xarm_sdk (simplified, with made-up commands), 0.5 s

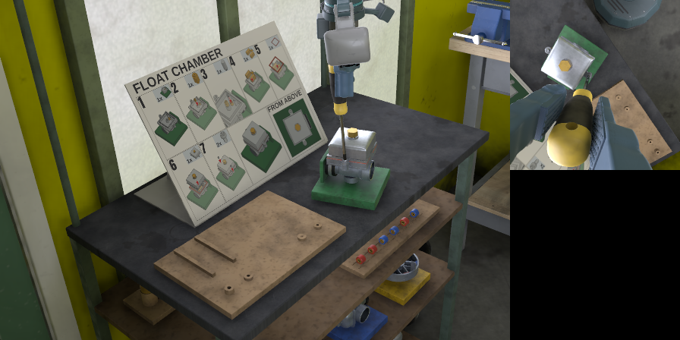R 518 165 254, -1 -1 -100, -45 89 0, 32. Base. Camera 39 1119 745, 50 -69 -52, -83 -55 -7
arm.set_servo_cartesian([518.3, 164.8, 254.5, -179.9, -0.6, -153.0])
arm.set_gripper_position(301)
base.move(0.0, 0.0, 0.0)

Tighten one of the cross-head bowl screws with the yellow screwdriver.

arm.set_servo_cartesian([532.6, 162.7, 253.1, -180.0, -0.1, -207.4])
arm.set_gripper_position(1)
base.move(0.0, -0.2, 0.0)
